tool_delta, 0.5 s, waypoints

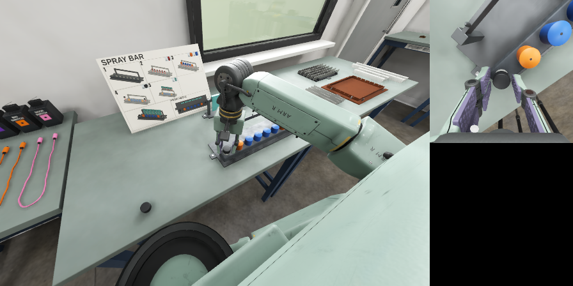R 43 389 329, 0 100 0, 97 0 -25, 35. Base. Camera 453, 0 74 67, 100 0 0

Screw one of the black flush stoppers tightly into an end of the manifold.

R500500500500500485479 B500500500
